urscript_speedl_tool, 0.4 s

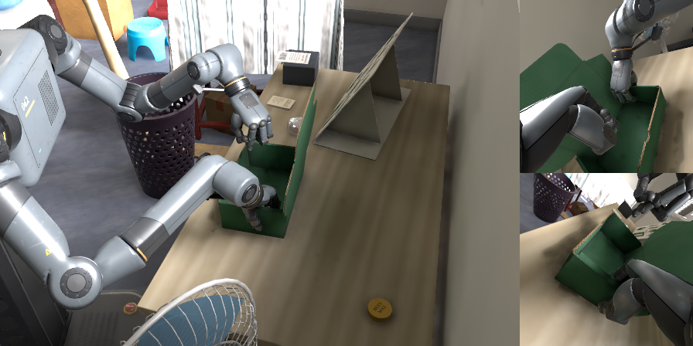R -14 889 873, 13 99 -8, 33 4 94, 5, tips 16 35 122, 24 55 124, 6 57 124, -14 59 120. L -29 778 1022, 8 99 -7, -61 11 78, 0, tips 34 -46 86, 23 -39 121, 6 -44 75, -13 -40 68. Base. Camera 926, -1 64 76, 100 2 0

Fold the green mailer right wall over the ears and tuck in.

speedl(in_tool([0.000, 0.000, 0.000, 0.00, 0.00, 0.00]), a=5) # right
rq_move(254) # right
set_thumb([0.000, 0.000, 0.000]) # right
set_index([0.000, 0.000, 0.000]) # right
set_middle([0.000, 0.000, 0.000]) # right
set_ring([0.000, 0.000, 0.000]) # right
speedl(in_tool([0.099, -0.020, -0.002, 0.17, -0.09, -0.59]), a=5) # left
rq_move(255) # left
set_thumb([0.001, 0.005, 0.000]) # left
set_index([0.000, -0.005, 0.002]) # left
set_middle([0.000, 0.000, 0.000]) # left
set_ring([0.000, 0.000, 0.000]) # left
set_base([0.000, 0.000, 0.000])
